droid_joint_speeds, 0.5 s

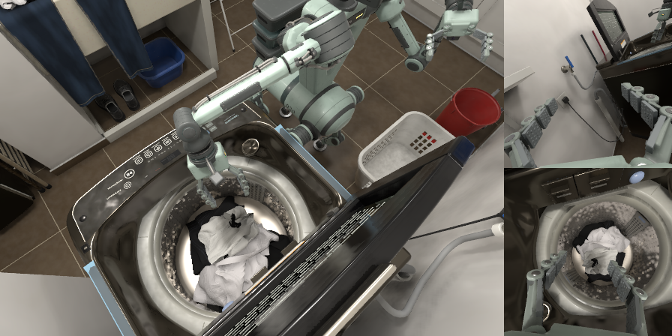R joints 140 22 90 87 -112 -84 97, 335 -688 939, 45 2 -90, -36 -91 -20, 82. L joints 43 21 -5 142 -115 79 -4, 460 27 1065, 56 -83 -7, -81 -52 -28, 116. Torso joints 228. Camera 540 -789 1632, -30 26 -92, 64 77 1

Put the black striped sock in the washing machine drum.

[0.33, -0.02, -0.21, -0.17, -0.01, -0.27, 0.12, 0.30, -0.01, 0.00, 0.00, 0.00, 0.00, 0.00, -0.01, 0.00, 0.002]
